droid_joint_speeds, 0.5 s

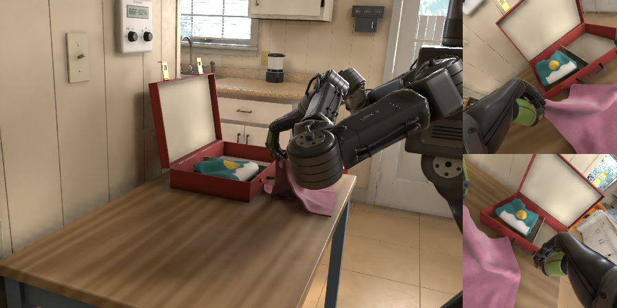R joints 54 39 -63 140 32 -103 78, 385 -98 139, 5 8 -100, 100 2 5, 0, tips 14 44 124, 21 53 126, 4 52 125, -13 51 122, -27 53 109. L joints 56 44 -60 140 39 -100 77, 388 118 150, 3 -9 -100, -100 3 -3, 0, tips 16 -42 122, 21 -57 124, 4 -58 125, -12 -54 121, -27 -56 109. Torso joints 448. Base. Camera 99 1202 461, 36 -89 -27, -92 -39 4

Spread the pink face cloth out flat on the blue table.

[0.00, 0.00, 0.00, 0.00, 0.00, 0.00, 0.00, 1.00, 0.000, 0.000, 0.000, 0.000, 0.000, 0.000, 0.000, 0.000, 0.000, 0.000, 0.000, 0.000, 0.000, 0.000, 0.000, -0.19, 0.25, -0.01, 0.00, -0.16, 0.15, 0.03, 1.00, 0.000, 0.000, 0.000, 0.000, 0.000, 0.000, 0.000, 0.000, 0.000, 0.000, 0.000, 0.000, 0.000, 0.000, 0.000, 0.000, 0.000, 0.000, 0.000]
